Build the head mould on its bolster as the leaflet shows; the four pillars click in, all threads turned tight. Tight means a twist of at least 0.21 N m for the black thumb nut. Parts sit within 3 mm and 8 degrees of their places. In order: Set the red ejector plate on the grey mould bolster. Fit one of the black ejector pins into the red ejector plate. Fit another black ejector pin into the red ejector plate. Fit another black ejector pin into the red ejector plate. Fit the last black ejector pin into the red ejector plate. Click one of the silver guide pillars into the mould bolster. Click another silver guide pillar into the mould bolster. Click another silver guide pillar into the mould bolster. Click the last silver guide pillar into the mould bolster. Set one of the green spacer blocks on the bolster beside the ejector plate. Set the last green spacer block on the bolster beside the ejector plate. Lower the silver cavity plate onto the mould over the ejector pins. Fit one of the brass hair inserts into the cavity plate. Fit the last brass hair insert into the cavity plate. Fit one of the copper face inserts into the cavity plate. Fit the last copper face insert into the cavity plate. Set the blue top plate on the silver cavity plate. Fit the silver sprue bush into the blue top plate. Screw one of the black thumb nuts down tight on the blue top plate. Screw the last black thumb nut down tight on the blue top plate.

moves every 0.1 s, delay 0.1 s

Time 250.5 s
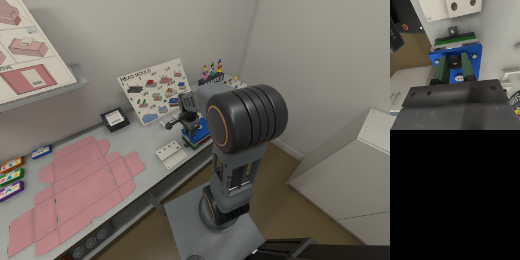C550 R495631351500600500437500577027e520538282 E473549

R500500500500544500500
R500500500500552500500
R500500500500552500500
R500500500500552500500
R500500499500552500500
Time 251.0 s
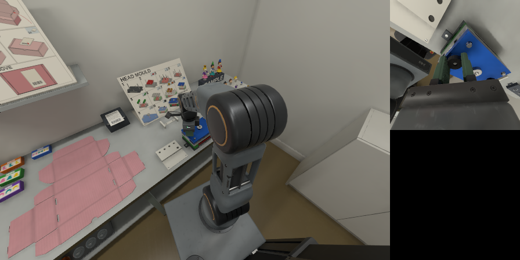C550 R495631351500600500512500599027e520538283 E473549

R500500499500553501500
R500500499500553501500
R500500499500553500500
R500500499500553500500
R500500499500552500500
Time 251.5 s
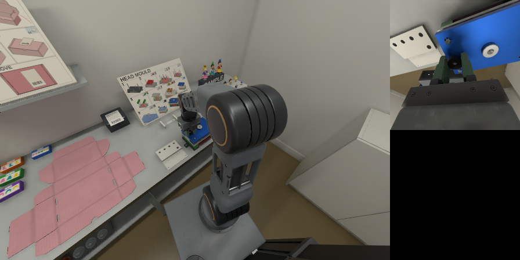C550 R495631351500600500590500544027e520538283 E473549

R500500499500552500500
R500500499500553500500
R500500499500553500500
R500500499500552501500
R500500499500553501500
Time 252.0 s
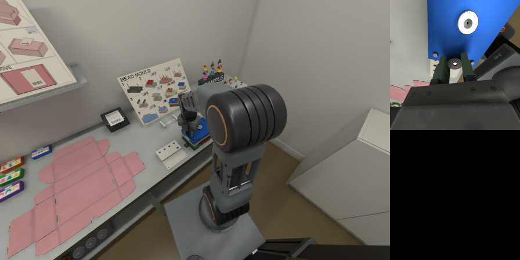C550 R495631351500600499586499450027e520539283 E473549

R500500499500553500500
R500500499501552500500
R500500499501552500500
R500500499501553500500
R500500500501553500500
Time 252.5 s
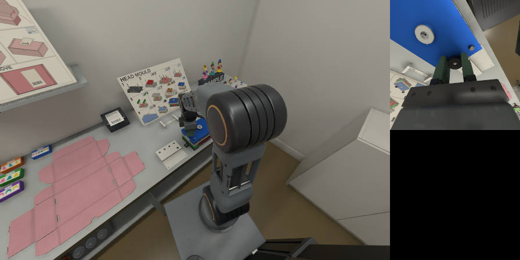C550 R495631351500600499506499400027e520539283 E473549

R500500500501552500500
R500500500501552500500
R500500500501550500510
R500500500500532500507
hold
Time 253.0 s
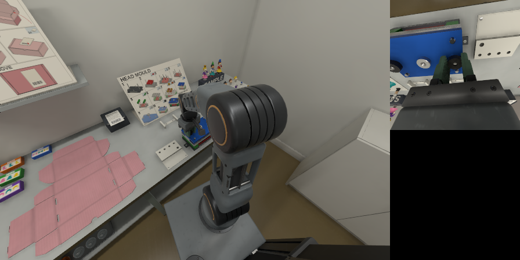C550 R495631351500600499423499436027e520539283 E473549

hold
R500500500501496499500
R500500500501477500500
R500500500500456500500
R500500500500446500500
